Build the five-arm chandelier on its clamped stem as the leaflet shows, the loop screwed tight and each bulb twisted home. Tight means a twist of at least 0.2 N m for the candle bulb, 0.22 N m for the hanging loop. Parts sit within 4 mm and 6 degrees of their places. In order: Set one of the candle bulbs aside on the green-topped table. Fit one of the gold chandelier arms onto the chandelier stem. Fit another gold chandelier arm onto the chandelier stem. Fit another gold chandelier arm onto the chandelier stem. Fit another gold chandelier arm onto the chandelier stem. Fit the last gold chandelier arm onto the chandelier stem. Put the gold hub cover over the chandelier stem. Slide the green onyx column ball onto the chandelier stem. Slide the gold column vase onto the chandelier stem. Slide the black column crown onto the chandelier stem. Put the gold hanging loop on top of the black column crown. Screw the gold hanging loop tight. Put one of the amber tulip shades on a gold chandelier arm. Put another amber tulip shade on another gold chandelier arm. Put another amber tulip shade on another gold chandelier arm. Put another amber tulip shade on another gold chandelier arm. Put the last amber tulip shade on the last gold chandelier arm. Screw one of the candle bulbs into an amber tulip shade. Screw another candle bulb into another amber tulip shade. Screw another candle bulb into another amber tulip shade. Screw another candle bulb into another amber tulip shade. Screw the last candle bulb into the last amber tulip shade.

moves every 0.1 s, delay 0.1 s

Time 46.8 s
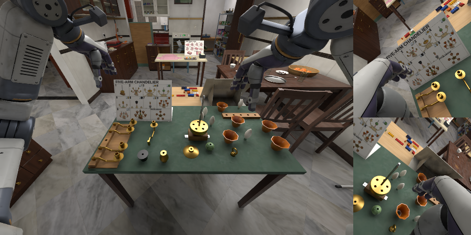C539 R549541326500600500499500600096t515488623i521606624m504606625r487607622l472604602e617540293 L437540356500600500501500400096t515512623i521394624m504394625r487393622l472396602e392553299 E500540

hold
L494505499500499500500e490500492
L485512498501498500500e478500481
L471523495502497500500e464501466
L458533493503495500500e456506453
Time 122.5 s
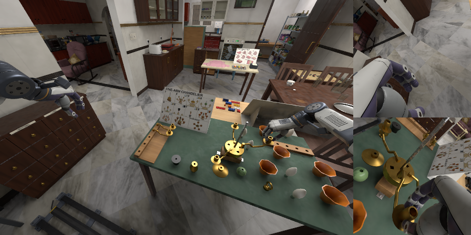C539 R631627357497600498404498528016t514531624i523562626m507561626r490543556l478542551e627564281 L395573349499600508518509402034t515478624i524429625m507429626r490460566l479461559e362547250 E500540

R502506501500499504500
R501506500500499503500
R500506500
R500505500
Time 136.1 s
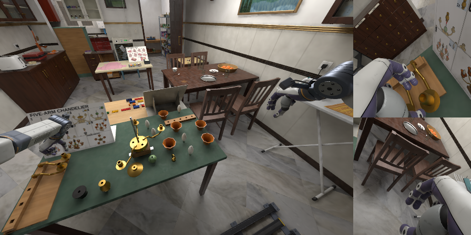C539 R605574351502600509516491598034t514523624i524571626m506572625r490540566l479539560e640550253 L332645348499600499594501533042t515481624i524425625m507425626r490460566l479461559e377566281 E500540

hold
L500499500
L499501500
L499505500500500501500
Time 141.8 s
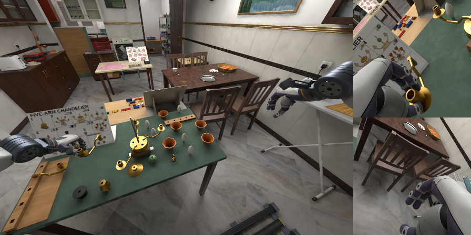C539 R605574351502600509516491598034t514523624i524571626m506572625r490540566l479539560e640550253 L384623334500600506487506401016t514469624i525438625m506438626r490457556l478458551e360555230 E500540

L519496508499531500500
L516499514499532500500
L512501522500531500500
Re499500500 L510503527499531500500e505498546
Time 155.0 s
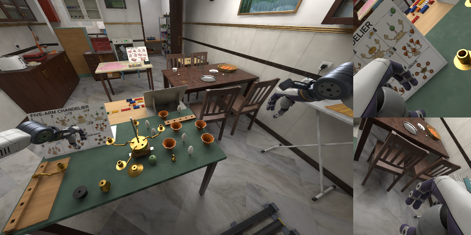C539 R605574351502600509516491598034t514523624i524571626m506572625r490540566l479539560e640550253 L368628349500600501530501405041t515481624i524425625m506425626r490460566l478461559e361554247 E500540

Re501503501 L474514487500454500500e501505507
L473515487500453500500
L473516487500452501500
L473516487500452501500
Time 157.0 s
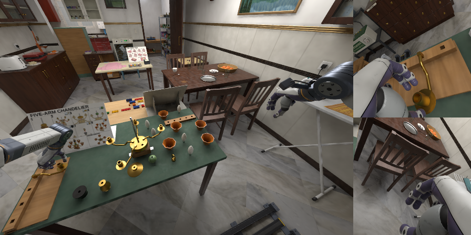C539 R605574351502600509516491598034t514523624i524571626m506572625r490540566l479539560e640550253 L338651332497600499582503558041t515481624i524425625m506425626r490460566l478461559e372564275 E500540

L500512500
L500505500
hold
hold
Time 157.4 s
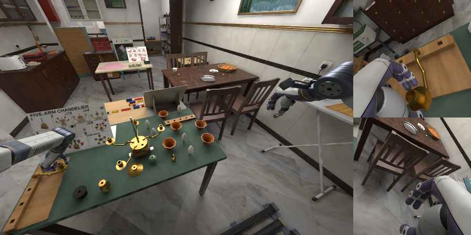C539 R605574351502600509516491598034t514523624i524571626m506572625r490540566l479539560e640550253 L337656332497600499582503558041t515481624i524425625m506425626r490460566l478461559e373567276 E500540

Lt500493500i500506500m500507500
Lt500487500i500512500m500513500
Lt500487500i500512500m500513500
Lt500494500i500506500m500502499
Lt501496498i500501499m500501498r500500499
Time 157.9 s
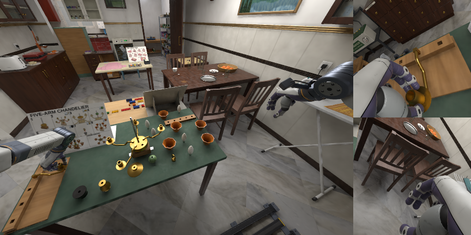C539 R605574351502600509516491598034t514523624i524571626m506572625r490540566l479539560e640550253 L338656332497600499582503558019t514471625i524437626m506437626r490460566l478461559e373567276 E500540

Lt502490496i499503498m500504497r500500497l501499498
hold
Lt501496499i499501500m500502500r500500497l501499497
Lt501494499i500502500m500502500r500500497
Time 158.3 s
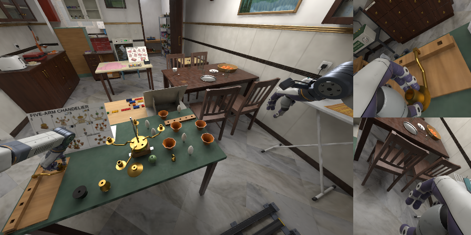C539 R605574351502600509516491598034t514523624i524571626m506572625r490540566l479539560e640550253 L337656332497600499582503558018t515470623i523436625m506437624r490460563l479460557e373567276 E500540

L500499500500499501500t501492498i500503499m500503499r500500497l500500498
L500498500499499503500t501491498i500504499r500500497l500500498
L501496500498500504500t501489497i499505498m500505498l500500498
L501493500498500504500i499505499r500499497l500499498
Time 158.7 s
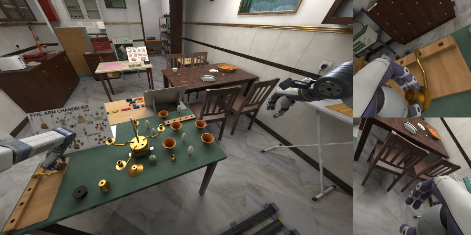C539 R605574351502600509516491598034t514523624i524571626m506572625r490540566l479539560e640550253 L337655332494600498581506558017t515469624i524437625m506437624r490460560l479460554e374567277 E500540

L501489501499500504500m500506498l500499498
L500487501r500499498l500499498
L500488500t501489497i499506498r500499498l500499498
L500490499t501488497i499507498m500507498
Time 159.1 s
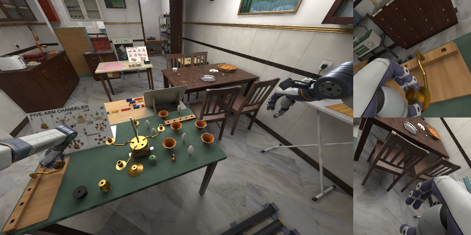C539 R605574351502600509516491598034t514523624i524571626m506572625r490540566l479539560e640550253 L338650332490600497581509558017t515469623i524437625m506437625r490459557l478459552e373565276 E500540

L500494500499500501500t501486496i499508498m500508497r499499499
Lr499498499
hold
Lt502486496r500499500
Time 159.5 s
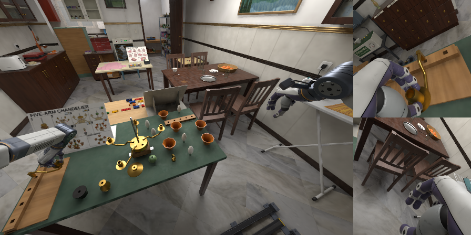C539 R605574351502600509516491598034t514523624i524571626m506572625r490540566l479539560e640550253 L338649332490599496581511558016t514469624i524437625m507438625r490457556l478458551e373564276 E500540

L500498499
L500494499
L501489498
L509478491500503500500
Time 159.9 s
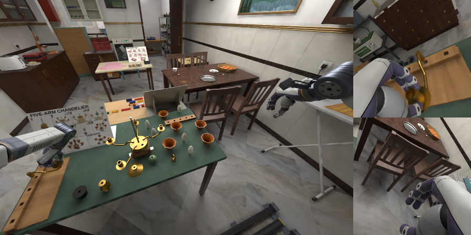C539 R605574351502600509516491598034t514523624i524571626m506572625r490540566l479539560e640550253 L338647332490599496581511558016t515469624i524437625m507438625r490457556l478458551e373564276 E500540

L518468483500507499500
L532467483500509499500e484481470
L545474489500510500500e491487481
L556483499500511500500e498492497
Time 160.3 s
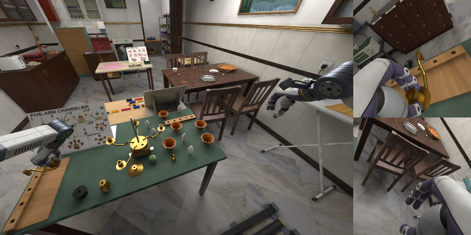C539 R605574351502600509516491598034t514523624i524571626m506572625r490540566l479539560e640550253 L350634327490599498587510548016t515469624i524437625m507438625r490457556l478458551e366557265 E500540

L561490507500511499500
L564492510499511499500
L565492509499512499500
L565491508499512499500
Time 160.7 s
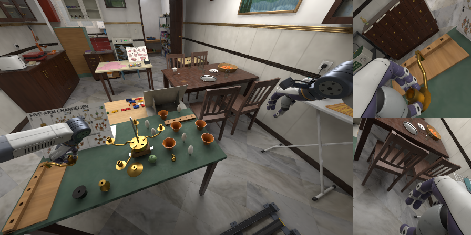C539 R605574351502600509516491598034t514523624i524571626m506572625r490540566l479539560e640550253 L377630329490600500594509532016t515469624i524437625m507438625r490457556l478458551e369555270 E500540

L564492507499511499500e516497530
L565492508500511499500e520495533
L564492509500511499500e523497534
L565491509499511499500e527498536
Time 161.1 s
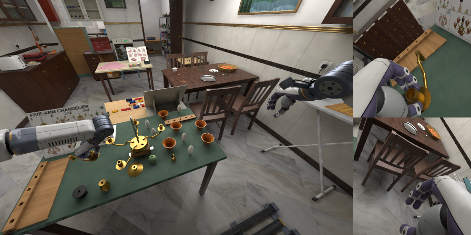C539 R605574351502600509516491598034t514523624i524571626m506572625r490540566l479539560e640550253 L403626333491600501598508516016t515469624i524437625m507438625r490457556l478458551e376554283 E500540

L565492509499512499500t501487496m499509496e533493537
L565491508500512499500e538485538
Re500499499 L563491508500511499500e542480536
L563491508500511499500e547477534
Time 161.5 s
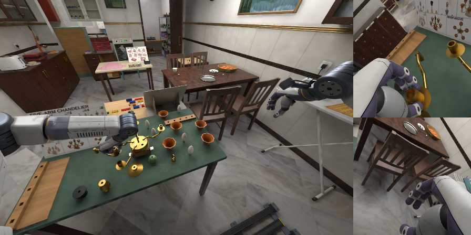C539 R605574351502600509516491598034t514523624i524571626m506572625r490540566l479539560e640550253 L427623336492600502600507501016t515469624i524437625m506438625r490457556l478458551e388551295 E500540

L563491509500511499500e550480531
L563491508499511499500e554481527
L563492508499511499500e553483522
L559499508500512499500e550494518
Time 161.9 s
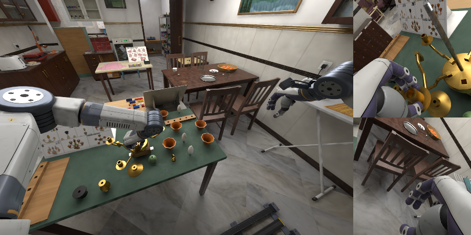C539 R605574351502600509516491598034t514523624i524571626m506572625r490540566l479539560e640550253 L457619340494600502598507483016t515469624i524437625m506438625r490457556l478458551e414541311 E500540

L554508508500511499500e546506515
L539517507500509499500e533511510
L525521506500507499500
L511514503
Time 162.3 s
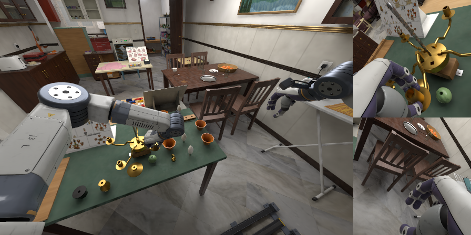C539 R605574351502600509516491598034t514523624i524571626m506572625r490540566l479539560e640550253 L475625343495600503595506470016t515469624i524437625m506438625r490457556l478458551e430545316 E500540

L503505501
hold
hold
L500502500501501501500
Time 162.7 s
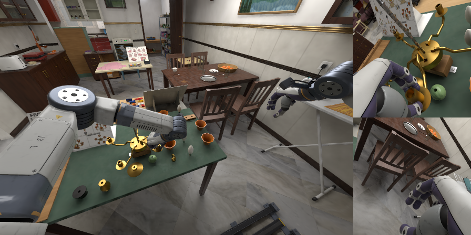C539 R605574351502600509516491598034t514523624i524571626m506572625r490540566l479539560e640550253 L476627344495600503595505469016t515469624i524437625m506438625r490457556l478458551e431546316 E500540

L501505500501502501500
L501506500501503501500
L501506501
L500506500500501501500
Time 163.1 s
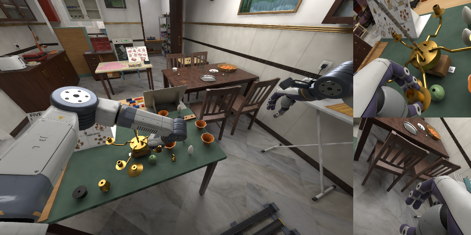C539 R605574351502600509516491598034t514523624i524571626m506572625r490540566l479539560e640550253 L476629344494600504594507466016t515469624i524437625m506438625r490457556l478458551e432547316 E500540

L500506500
L499505501
L499503501
L499501500
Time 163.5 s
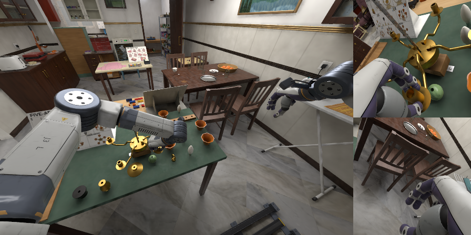C539 R605574351502600509516491598034t514523624i524571626m506572625r490540566l479539560e640550253 L476631344494600504594507466016t515469624i524437625m506438625r490457556l478458551e432548316 E500540

L499501498
L498502499
hold
L499501501
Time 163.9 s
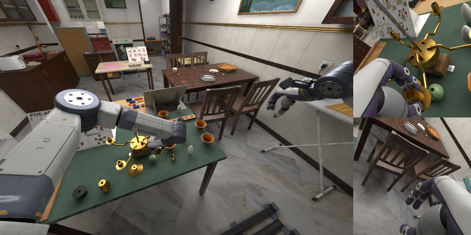C539 R605574351502600509516491598034t514523624i524571626m506572625r490540566l479539560e640550253 L476632344494600504594507466016t515469624i524437625m506438625r490457556l478458551e432549316 E500540

L500501500
Lt500488497
hold
hold
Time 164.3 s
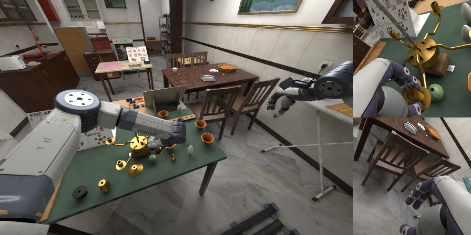C539 R605574351502600509516491598034t514523624i524571626m506572625r490540566l479539560e640550253 L475632344494600504594507466016t515469624i524437625m506438625r490457556l478458551e432549316 E500540

L500501500
L500503499500500499500
L500506499
L500507499499500499500
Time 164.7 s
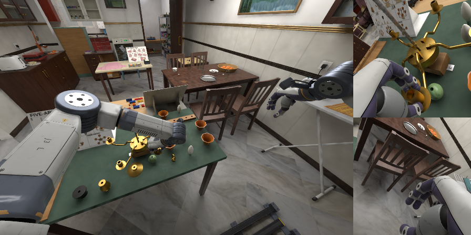C539 R605574351502600509516491598034t514523624i524571626m506572625r490540566l479539560e640550253 L475634344495600504594506466016t514470624i524438625m506439624r490457556l478458551e431550316 E500540

L500508499
L500508499t501486496
L500508500
L500508500
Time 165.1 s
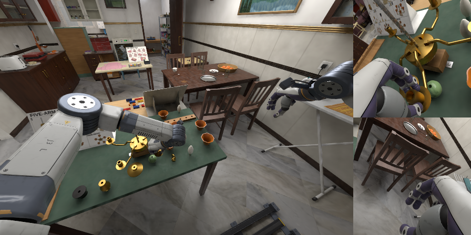C539 R605574351502600509516491598034t514523624i524571626m506572625r490540566l479539560e640550253 L476637343495600503594506466016t514470624i524439625m506440624r490457556l478458551e431552317 E500540

L499507500
L499506500
L499506500
hold
hold
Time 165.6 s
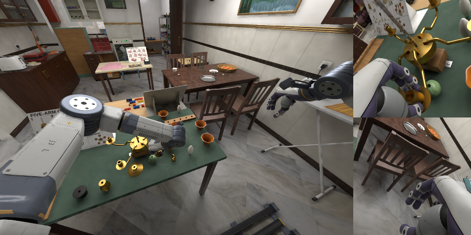C539 R605574351502600509516491598034t514523624i524571626m506572625r490540566l479539560e640550253 L476638344495600504594506466016t514471624i524439625m506440624r490457556l478458551e432553317 E500540

L499503500499501499500
L498501500499501498500
L497498501498500498500
L497495502498500497500
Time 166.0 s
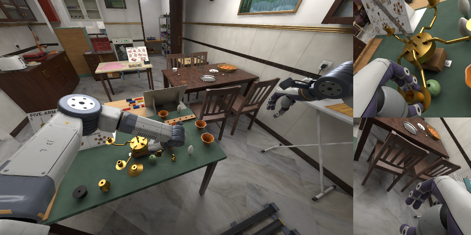C539 R605574351502600509516491598034t514523624i524571626m506572625r490540566l479539560e640550253 L476637343497600502594503465016t514471624i524439625m506440624r490457556l478458551e430552316 E500540

L497495502498500497500
L497496501498500498500e496493499
L499501500499500499500
L500506500
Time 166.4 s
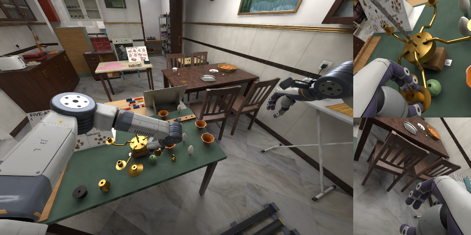C539 R605574351502600509516491598034t514523624i524571626m506572625r490540566l479539560e641550253 L475636344500600500594500465016t514471624i524439625m506440624r490457556l478458551e428551316 E500540

L500509499
L501508500
L501506500
hold
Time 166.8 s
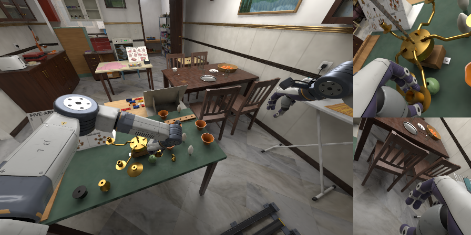C539 R605574351502600509516491598034t514523624i524571626m506572625r490540566l479539560e640550253 L475639343500600500594500465016t514471624i524439625m506440624r490457556l478458551e429553316 E500540

L500502499
hold
hold
hold
Lt500492498i499503499m500503499
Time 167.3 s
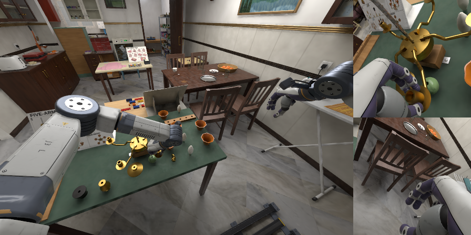C539 R605574351502600509516491598034t514523624i524571626m506572625r490540566l479539560e640550253 L475640343500600500594500465017t515471624i524438625m506440624r490457556l478458551e429553316 E500540

Lt500501500i500501500m500501500
Lt500502500i500498500m500498500
Lt500504500i500496500m500496500
L500501500t500506500i500491500m500491500r500501502l500501501
Lm500492501r500500504l501503503
Lt500502500r500501504l500501504
Lm501498501r500503504l500501503
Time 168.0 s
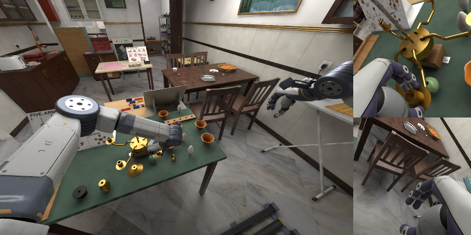C539 R605574351502600509516491598034t514523624i524571626m506572625r490540566l479539560e640550253 L475640343500600500594500465032t514478624i524430625m506431624r490457559l478460553e429553316 E500540

Lr500503504l500499504
Lm500499500r500501505l501501504
Lm500499500l501501504
Lr500500502
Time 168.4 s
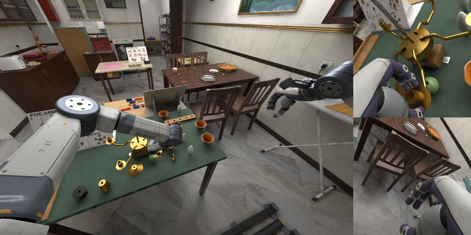C539 R605574351502600509516491598034t514523624i524571626m506572625r490540566l479539560e640550253 L475640343500600500594500465033t514477624i524429625m506429625r490460564l478461558e429553316 E500540

Lr500500501
Rt501499500i500502500m500499500
Rt500492502i498510502m499491496
Rt500481502i496520502m499479480
Rt500471500i493527499m500474461
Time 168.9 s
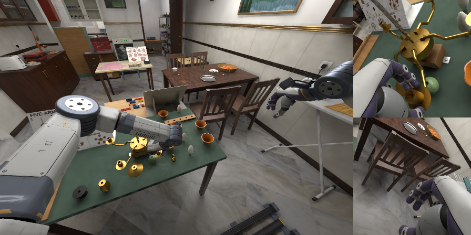C539 R605574351502600509516491598042t514514626i522583628m505560617r490540566l479539560e640550253 L475640343500600500594500465033t514477624i524429625m506429625r490460566l479461560e429553316 E500540

Rt501477498i495522496m501483461
Rt500484497i495513496
Rt500493498m501499491
Rm500500495
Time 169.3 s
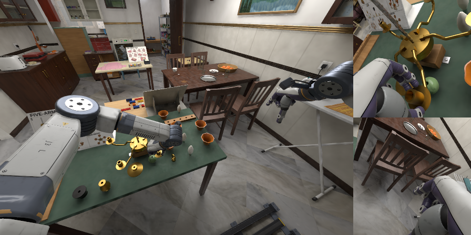C539 R605574351502600509516491598068t515490624i516602625m506543579r490540566l479539560e640550253 L475640343500600500594500465033t514477624i524429625m506429625r490460566l479461560e429553316 E500540

Rm500501496
Ri500503499
R494499499t500511502i500488501 L500497500
R482498497500500501500i500488501 L500493500
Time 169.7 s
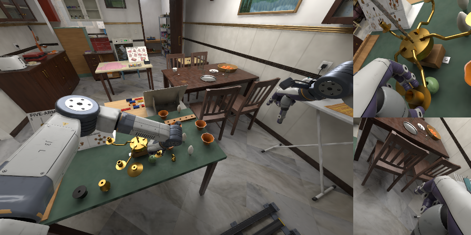C539 R604574351502600509516491598066t515491624i515600625m506544575r490540566l479539560e640550253 L475639343500600500594500465033t514477624i524429625m506429625r490460566l479461560e429553316 E500540

R466495495500499503500t500514501i500488500 L497483500
R451493492500499504500t500510499i500490499 L492471499500501500500
R442492490500499505500t500508499i500489500 L479465497500504500500
R438492489500499505500t500510500i500494500 L462468494500507501500e458472485
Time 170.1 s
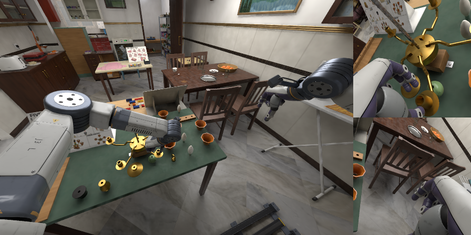C539 R585571348496600509516492598042t515506624i515583625m506544575r490540566l479539560e638548260 L471629343500600500593500463033t514477624i524429625m506429625r490460566l479461560e422546314 E500540

R438492489500499505500t500510500i500495500 L450471493501508501500e449472478
R438492490500499505500t500504500i500496500 L445472492501509501500e445474471
R439492490499499505500t500502500i500497500 L444472492501510501500e445478465
R439492490499498505500 L445473492501510501500e445482459
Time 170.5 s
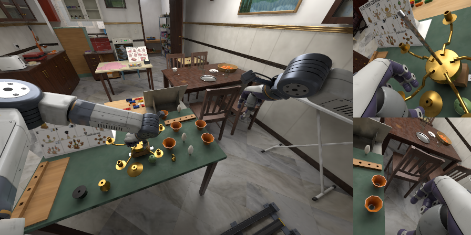C539 R559568343489599509515493599032t515514624i515578625m506544575r490540566l479539560e631544274 L449617340499600502587502451033t514477624i524429625m506429625r490460566l479461560e400535302 E500540

R440492490500498505500t500506499i500494499m500500498r500500499l500500499 L446473492501509501500e446486453
R440492490500499505500t500501500i500498500m500500499r499500500l500499500e470484537 L446473492500509502500
R439493490500499505500t501507499i501494499m500499498r500500499l500500499e465482537 L445472492500510502500
R440495490500499505500t500499500i500503500m500500501r500500501l500500501 L445472492501510501500e452511436
